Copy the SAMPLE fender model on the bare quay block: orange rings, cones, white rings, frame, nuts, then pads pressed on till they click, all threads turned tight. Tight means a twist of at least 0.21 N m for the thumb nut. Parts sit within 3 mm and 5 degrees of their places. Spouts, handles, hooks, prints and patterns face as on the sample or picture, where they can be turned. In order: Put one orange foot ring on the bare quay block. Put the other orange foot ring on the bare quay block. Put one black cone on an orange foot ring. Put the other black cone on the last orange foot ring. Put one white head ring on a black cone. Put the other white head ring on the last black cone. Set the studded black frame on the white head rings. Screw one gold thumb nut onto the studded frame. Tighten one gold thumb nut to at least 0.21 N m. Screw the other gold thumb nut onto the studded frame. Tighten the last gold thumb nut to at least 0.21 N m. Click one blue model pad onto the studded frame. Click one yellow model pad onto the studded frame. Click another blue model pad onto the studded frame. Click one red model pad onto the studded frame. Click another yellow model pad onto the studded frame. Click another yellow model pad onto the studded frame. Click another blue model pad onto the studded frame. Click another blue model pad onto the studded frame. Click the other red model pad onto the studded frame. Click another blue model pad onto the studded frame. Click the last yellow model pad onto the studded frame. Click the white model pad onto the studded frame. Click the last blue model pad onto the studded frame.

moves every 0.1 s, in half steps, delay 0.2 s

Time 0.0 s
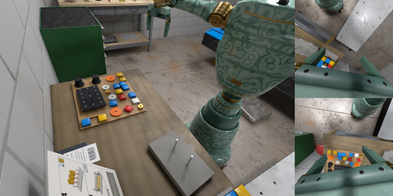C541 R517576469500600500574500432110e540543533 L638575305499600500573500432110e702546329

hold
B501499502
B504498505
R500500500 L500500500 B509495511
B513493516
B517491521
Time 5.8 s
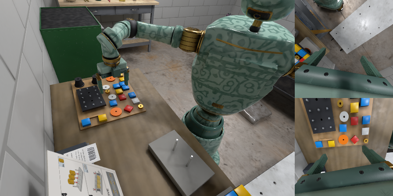C541 R469614391500600500581499558110e481569461 L652595287500600500592500460110e707566327

hold
R498504514
R492512531
R486520553500496500500
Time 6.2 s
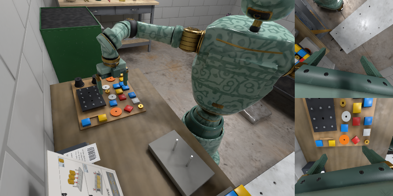C541 R468615392500600500580500559110e481569462 L652595287500600500592500460110e707566327

R482526568500492500462
R479532582500488500500
R475536592500486500500
R475538598502484500500
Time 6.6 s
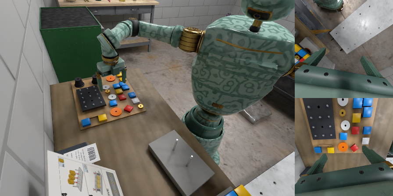C541 R464621409500600500576500565110e485571475 L652595287500600500592500460110e707566327

R475538598502484500500e540518569
R475538598500484500500e543522563
R475538596500484500500e544522557
R475538598500484500500e543522549
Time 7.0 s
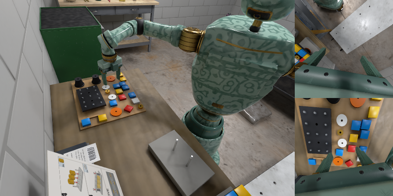C541 R459630429500600500568500574072e494574489 L652595287500600500592500460110e707566327

R473538598500484500500e543524545
R473538598502484502500e542526539
R475536594502486502500e539526533
R478532584500488500500e533524526
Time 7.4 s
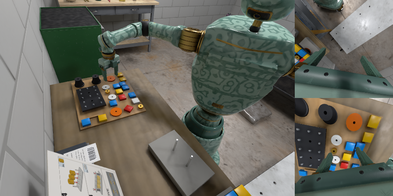C541 R453638450500600500558500581072e504579499 L652595287500600500592500460110e707566327

R480528572500492500500e524520519
R486520555e517512512
R492512535502498500500e511510505
R496506518
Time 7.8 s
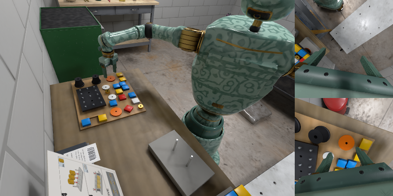C541 R450643463500600500555500584072e509584503 L652595287500600499592500460110e707566327

hold
hold
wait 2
R500512498
R500526498
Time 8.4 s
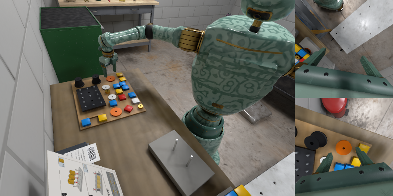C541 R449644466500600501554499584072e510585504 L652595287500600499592500460110e707566327

R500536498
R500536500
R500532500
R500526500e502520496
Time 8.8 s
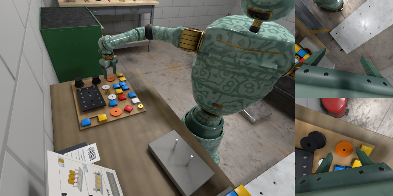C541 R449651465500600501554499584072e509586503 L652595287500600499592500460110e707566327

R500514500e504516498
Re502504500
hold
hold
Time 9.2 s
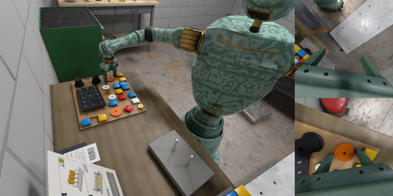C541 R449654465500600501554499584072e509589502 L652595287500600500592500460110e707566327

R502502502500500500460
R502502502500500500460
R500502500500500500460
R500502500500500500490
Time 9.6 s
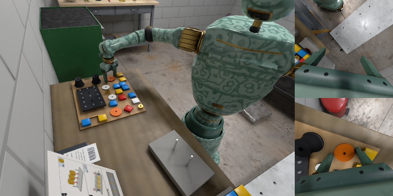C541 R450654465500600501554500584058e509589502 L652595287500600500592500460110e707566327

R500502500500500500490
R500502502500500500490
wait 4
R500486500
R504468498
R516452482
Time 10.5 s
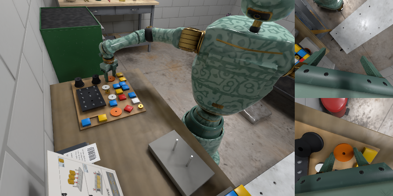C541 R449653465500600501554499584057e509588502 L652595287500600500592500460110e707566327

R533446461500496500500
R551456439500490500500e500480504
R563468423500486498500e494486497
R568478415498482498500e485488490
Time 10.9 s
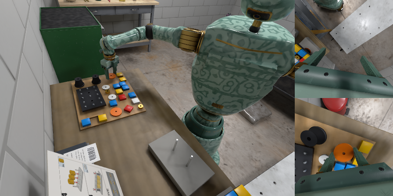C541 R454644459499600501552500585057e510583504 L652595287500600499592500460110e707566327

R572484414498478498500e479484486
R572486412500476500500e470488477
R572488412500476500500e462488465
R572488412500474498500e456488461
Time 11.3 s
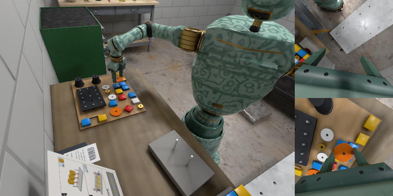C541 R469640441499600500540500592057e506580501 L652595287500600499592500460110e707566327

R572486412498474498500
R572486412498476500500
R572486412500476500500
R570486411500476498500
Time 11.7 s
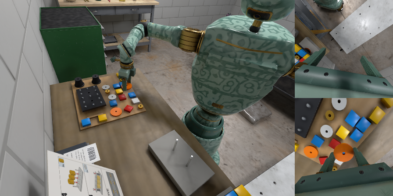C541 R484637422499600500522500598057e495577491 L652595287500600499592500460110e707566327

R570486411498476498500
R572486412498476500500
R572486412498476500500
R572486412500476500500e466474375
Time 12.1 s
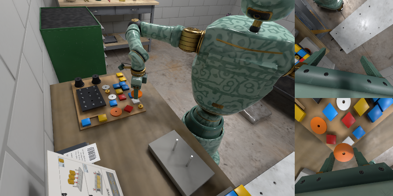C541 R499634403499600500505500600057e484572470 L652595287500600499592500460110e707566327

R572486412500476498500e478470371
R570484411498476500500e493470370
R572486412498476500500e505474370
R572486412498474500500
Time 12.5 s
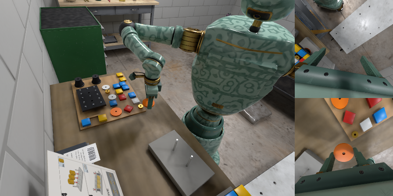C541 R516631382499600500484499599057e479566442 L652595287500600499592500460110e707566327

R573484410498474498500
R571484409498476498500
R570486411498476500500
R572486412498476500500
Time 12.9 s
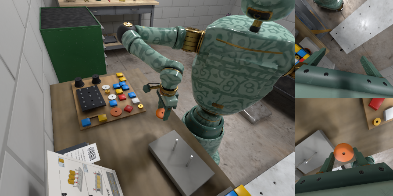C541 R529629365499600500468500595057e484562416 L652595287500600499592500460110e707566327

R572484412498476500500
R570484411498478500500
R570484411498480500500
R565486421498486498500
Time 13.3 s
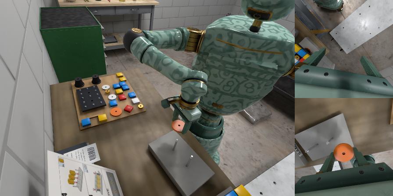C541 R546626344499600500451499587057e496561394 L652595287500600499592500460110e707566327

R554488432498492498500
R538492450
R526494465
R512494481
